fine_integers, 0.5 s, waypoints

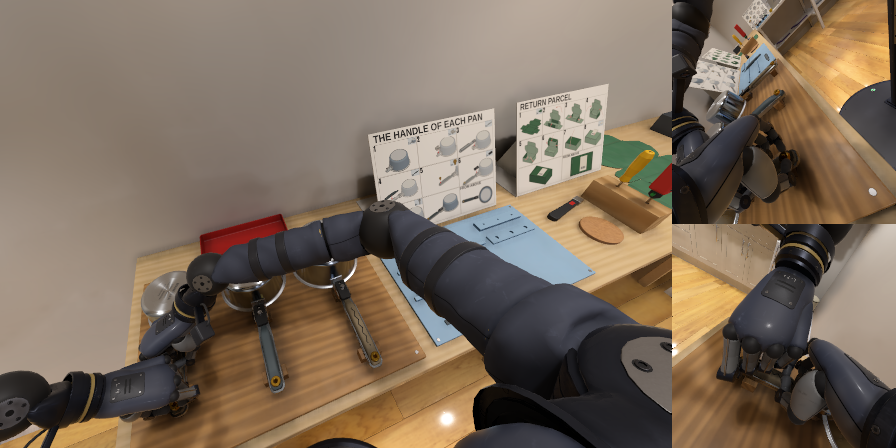R 402 181 822, -23 9 -97, 2 100 8, 0, tips 19 41 101, 20 53 103, 6 45 63, -10 43 56, -22 42 51. L 339 180 828, 5 -7 -100, 2 100 -7, 5, tips 18 -32 107, 18 -59 109, 6 -45 63, -10 -42 56, -22 -41 51. Base. Head -23 46. Camera 122 -33 1402, 64 -27 -72, -39 -92 0
40210,18052,82159,-119,-29037,-1260,0,1873,4120,10079,2046,5268,10323,649,4494,6257,-1006,4306,5589,-2184,4183,5062,33902,17953,82770,231,30903,-1090,534,1808,-3175,10749,1799,-5948,10894,641,-4471,6292,-985,-4206,5622,-2175,-4089,5123,0,0,0,-4003,7986

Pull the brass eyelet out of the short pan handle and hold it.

40058,17859,80660,-76,-28989,-1042,0,1912,4611,10166,2062,4782,10322,647,4470,6320,-1020,4275,5586,-2134,4154,5079,34256,18247,82526,234,30920,-1115,0,1977,-5232,9435,2268,-3843,9394,642,-4452,6298,-1068,-4351,5553,-2131,-4069,5134,-3,0,0,-4019,7980
